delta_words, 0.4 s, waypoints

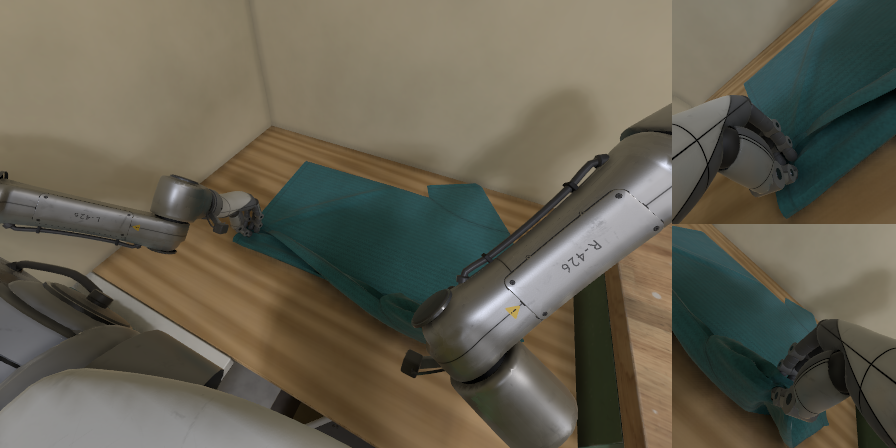R 186 492 191, 4 99 12, 29 -12 95, 4, tips 18 43 132, 24 63 135, 6 64 135, -11 60 131. L -222 577 483, 1 100 3, -52 3 -85, 4, tips 17 -41 134, 25 -61 135, 7 -61 135, -11 -57 131. Base. Head 26 49. Camera 596, 0 75 66, 100 0 0

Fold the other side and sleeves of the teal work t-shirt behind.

R left 6 down 20 near 19 tipaway 1 cw 3 tipright 1 close 4t500507497i499495498m500497499r500500500 L left 1 down 2 near 1 tipaway 0 open 2t499501500i500500500m500499500r500500500 B500500500
